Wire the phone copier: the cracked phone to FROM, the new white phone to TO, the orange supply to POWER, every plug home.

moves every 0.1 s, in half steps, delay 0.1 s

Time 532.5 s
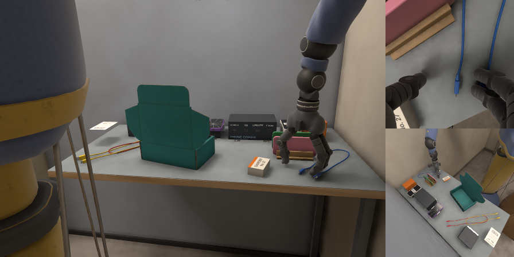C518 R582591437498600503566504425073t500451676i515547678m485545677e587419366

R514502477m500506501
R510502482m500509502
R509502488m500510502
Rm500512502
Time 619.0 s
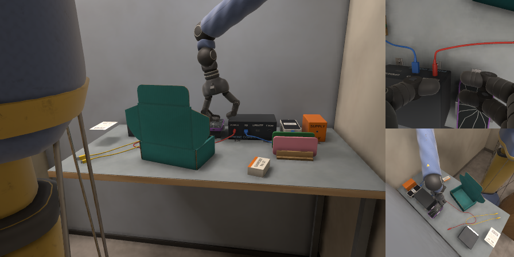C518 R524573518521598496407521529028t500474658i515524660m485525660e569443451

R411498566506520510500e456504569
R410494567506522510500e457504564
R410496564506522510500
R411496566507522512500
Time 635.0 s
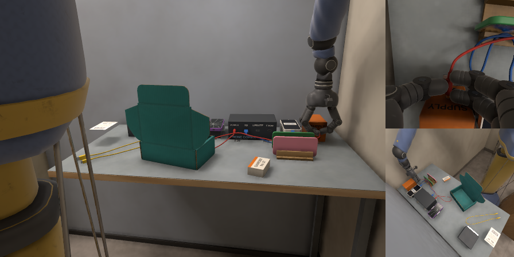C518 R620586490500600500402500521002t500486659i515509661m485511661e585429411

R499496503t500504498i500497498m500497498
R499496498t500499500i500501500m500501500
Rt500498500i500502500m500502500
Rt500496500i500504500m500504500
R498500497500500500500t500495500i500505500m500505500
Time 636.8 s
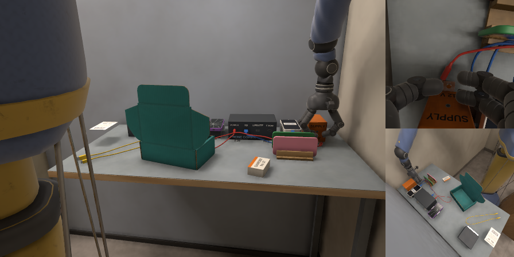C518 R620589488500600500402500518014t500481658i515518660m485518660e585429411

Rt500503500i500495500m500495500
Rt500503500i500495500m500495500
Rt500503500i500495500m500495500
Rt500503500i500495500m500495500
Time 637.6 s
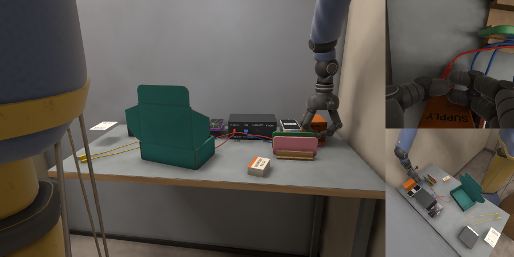C518 R620589488500600500402500518000t500489658i515507660m485507660e585429411

Rt500503498i500496498m500496498
Rt500509494i500491495m500491495
Rt500515490i500487492m500486492
Rt500514491
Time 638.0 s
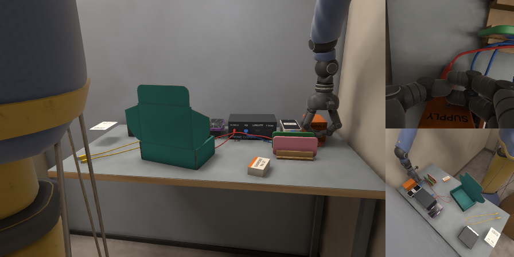C518 R620589488500600500402500518000t500493656i515503658m485503658e585429411

Rt500507496i500495497m500495497
Rt500502499i500499499m500499499
Rt500499501i500501501m500501501
Rt500498501i500502501m500503501
Rt500497501i500503501
Ri500502501
R498498497500502500500e499514510
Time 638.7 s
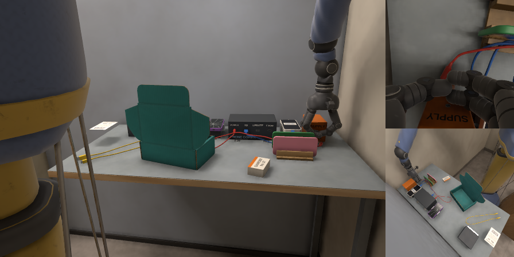C518 R620589488500600500402500518000t500491657i515506659m485506659e585429411

R498498492500508500500t500495501i500505501m500506501e498516508
R497498488500516500500t500488501i500513501m500514501
R497500483500518500500t500484502i500518501m500518501
R497500483500518500500i500514500
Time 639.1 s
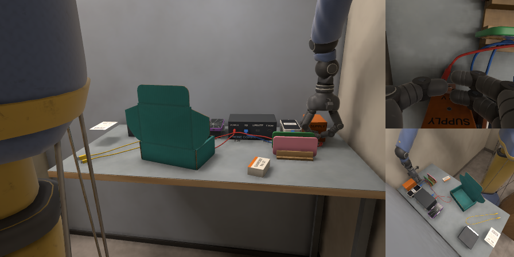C518 R620589487500600500403500526008t500483658i515514660m485514660e586429409

R497500483500516500500t500494500
R496498486500516500500
R495498489500514500500
R496498490500512500500
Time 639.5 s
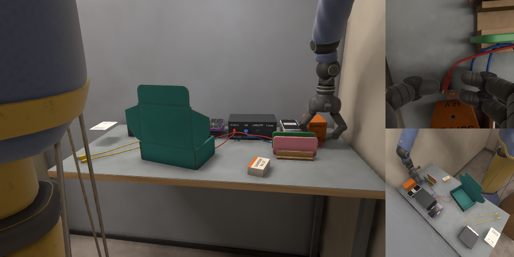C518 R619590484500600500408500539028t500474659i515524660m485525660e586429407

R496498490500510500500
R498498492500508500500
R497498495
R498498497500502500500
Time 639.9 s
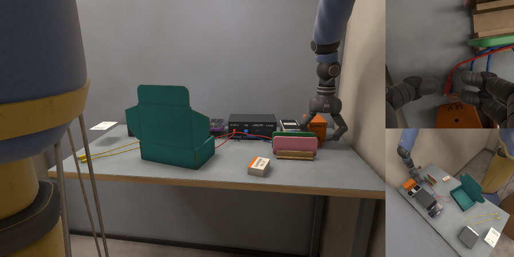C518 R619590482500600500410500544028t500474659i515524660m485525660e586428407

hold
hold
Rt500501500i500499500m500499500
R498506501m500498500
R499518503t500501500
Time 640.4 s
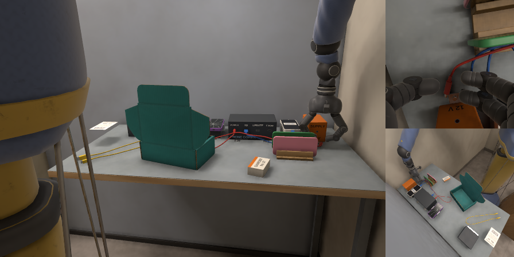C518 R619590482500600500410500544027t500475659i515524660m485525660e586429407

R500522504i500499500
R501520502502502499500
R498516501
R499512498
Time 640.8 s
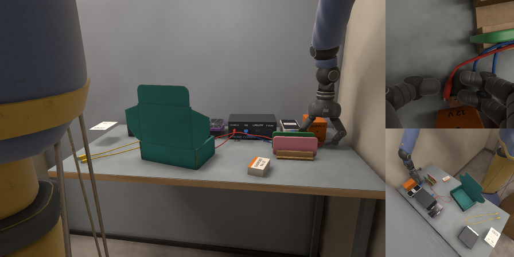C518 R619596483500600500411500545026t500475659i515523660m485523660e585431411

R499506498
R498504497
R498502497500500500500
hold
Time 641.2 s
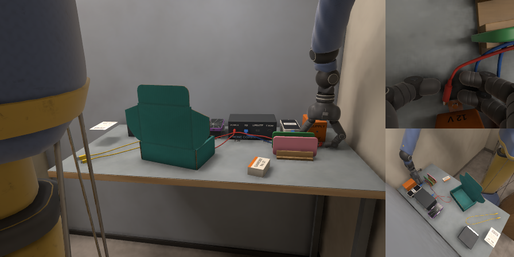C518 R619597484500600500411500545025t500475658i515523660m485523660e585431412

Rt500501500
hold
hold
R498500497
R495498496500502500500m500501501
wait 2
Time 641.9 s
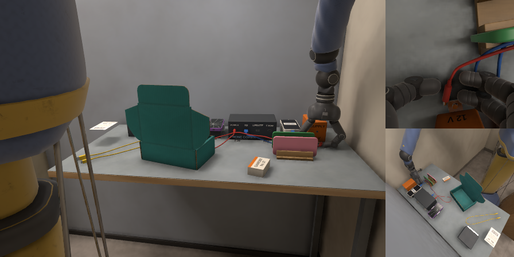C518 R619597484500600501411500546025t500476658i515523660m485523660e585431412

Rt500504501i500496501m500497501
Rt500505500m500495500
R498498497i500495500
Rt500504500i500494500m500495500
Rm500495500
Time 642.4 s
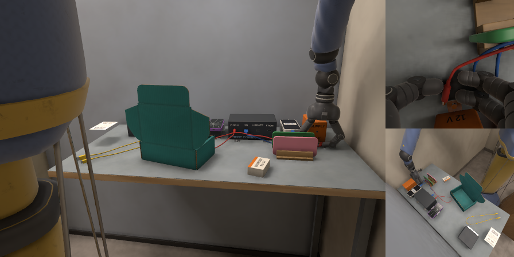C518 R619597484500600500411500546016t500480659i515520660m485518660e585431412

Rt500503500i500495500m500495500
Rt500503500i500495500m500495500
Rt500504500i500495500m500495500
Rt500501500i500495500m500495500
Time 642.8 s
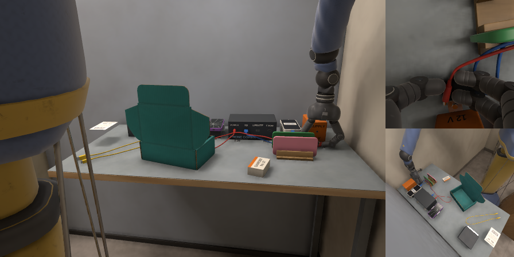C518 R619597484500600500411500546009t500483659i515515660m485513660e585431412

Rt500498500i500494500m500495500
Rm500500499
Ri500494500m500501500
Ri500494500
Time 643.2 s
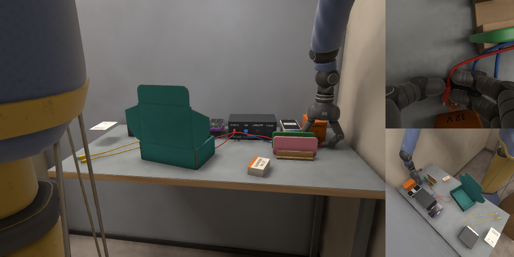C518 R619597484500600500411500546006t500482659i515511661m485510660e585431412

Ri500494499m500501500
Ri500494499
Rt500504498i500497498m500498499
Rt500510496i500493496m500493497
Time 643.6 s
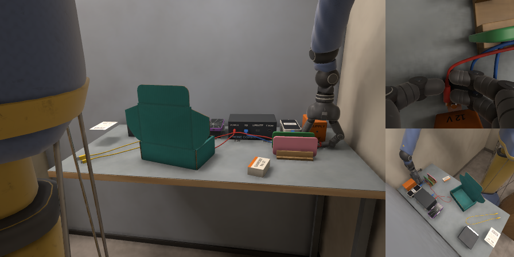C518 R619597484500600500411500546006t500481659i515507661m485511660e585431412

Rt500515492i500489493m500489494
Rt500516491i500488492m500487493
Ri500488493
Rt500512493i500490494m500488494
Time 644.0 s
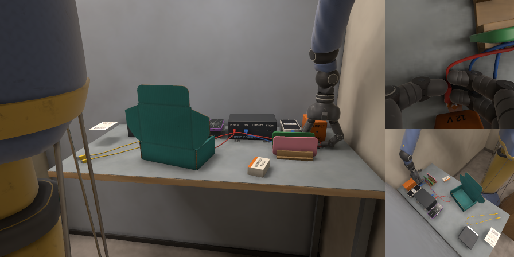C518 R619597484500600500411500546000t500486657i515505659m485511660e585431412

Rt500510495i500492495m500489495
Rt500508496i500494496m500491496
Rt500505498i500495498m500493498
R498490497t500503499i500497499m500495499
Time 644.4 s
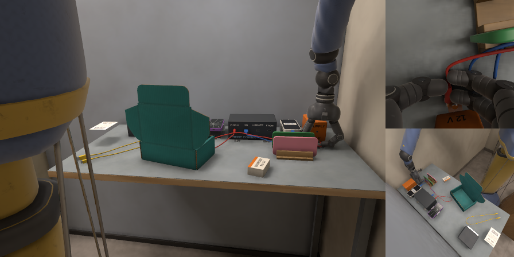C518 R619597484500600501411500546000t500486657i515505660m485511660e585431412

R498482497
R499474498t500503499i500497498
R499470498
R499466498
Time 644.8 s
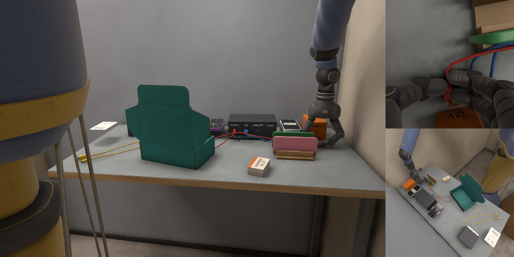C518 R619594483500600500411500546001t500485659i515506660m485511661e586429409

R499466498e502502492
R498478497
hold
hold
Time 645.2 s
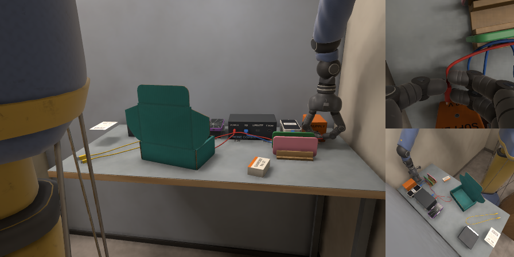C518 R619589483500600501411500546001t500484659i515506660m485511661e586428406

hold
R497494499500496500500
R497490499500490500500
R496486500500486500500
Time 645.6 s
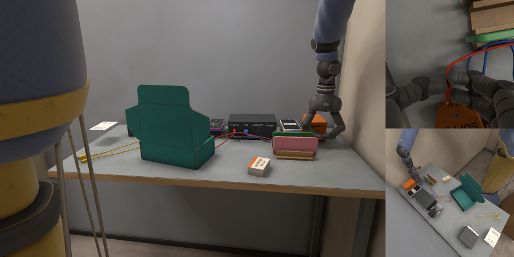C518 R619589484500600500411500545001t500484659i515506660m485511661e586428406

R496486500502482499500
R497486499502482499500
R497488499502484499500
R496490500503488501500
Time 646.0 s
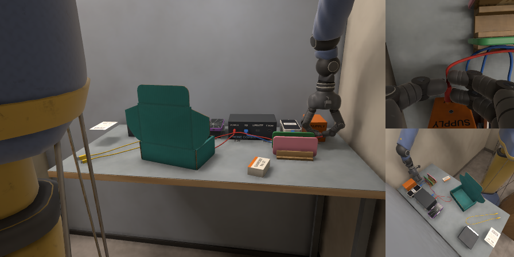C518 R618587484501600501406500533001t500484659i515506660m485511661e587427405

R497492499501492502500
R498494497500496500500
hold
hold
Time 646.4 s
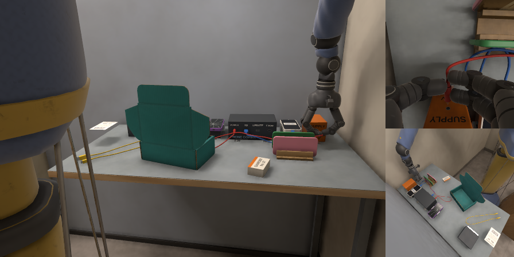C518 R618586484500600502404500527001t500484659i515506660m485511661e587426404

hold
R499498505
R500500512
R501500509
R500500504
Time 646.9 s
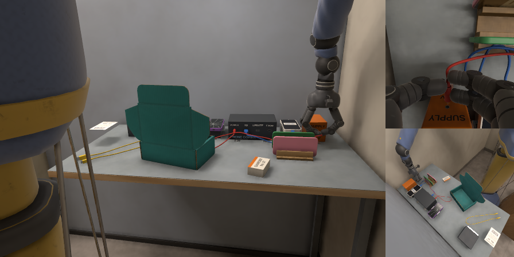C518 R618586486500600502404500527001t500484659i515506660m485511661e586427406

R501498502
R501498502
R498498501
R498500501
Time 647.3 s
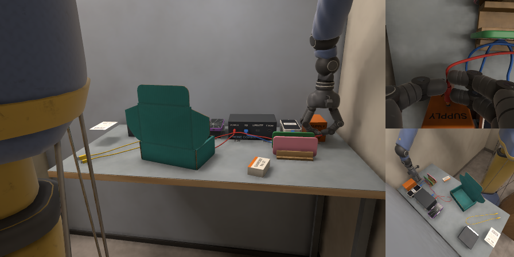C518 R619586487500600502404500527001t500484659i515506660m485511661e586427406

R498498501
R498496501
hold
hold
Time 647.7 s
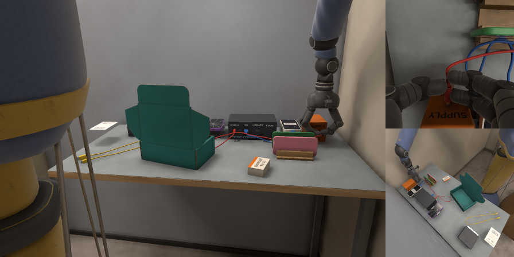C518 R619587487500600502404500527001t500484659i515506660m485511661e586428407

R498496501
R499496503
R499496503
R500496504
R500498507
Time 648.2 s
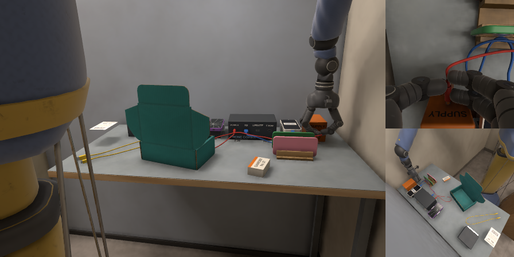C518 R619587488500600502404500527001t500484659i515506660m485511661e586428408

R500498507
hold
hold
hold
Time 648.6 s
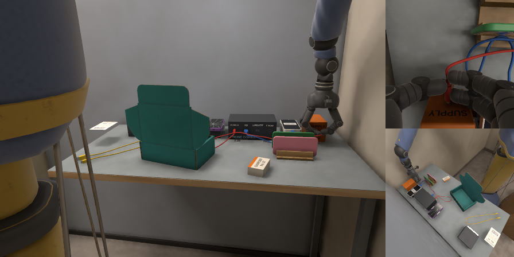C518 R619587488500600502404500527001t500484659i515506660m485511661e586428408

R500496507
R501496509
R501496509
R501498509
R500498512
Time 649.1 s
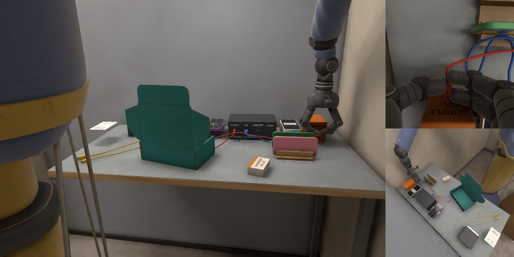C518 R619587489500600502404500527002t500484659i515506660m485511661e586428409

hold
R499496514
hold
R501498509500498500500
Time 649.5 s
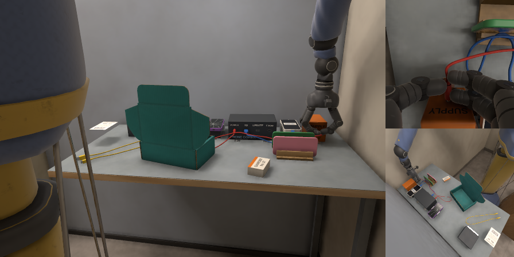C518 R619586489500600502404500527002t500484659i515506660m485511661e586429409

hold
Rt500505497i500495497m500495497
hold
Rt500506497m500494497
hold
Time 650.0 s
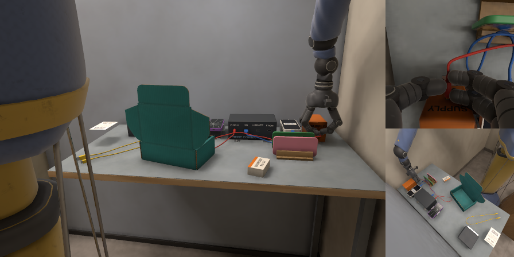C518 R619587490500600502403500526002t500484659i515507661m485510661e586429410

Rt500507497i500494497
R498496501t500504498i500499498m500497498
R497496499t500498499i500508499m500505499
Rt500494499i500513499m500510499
R499498498t500493500i500514500m500511500
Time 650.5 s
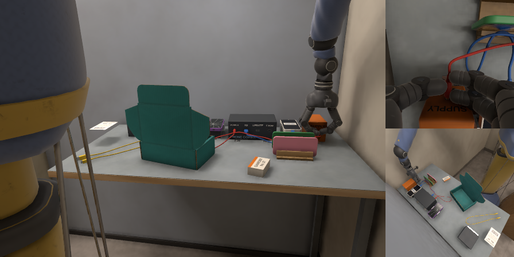C518 R619587490500600502403500526008t500483658i515512660m485514660e586429409

R499500494500496500500i500509500m500510500
R499502491498490501500m500508500
R503504489497486499500i500501500m500503500
R501506490497488499500m500499500
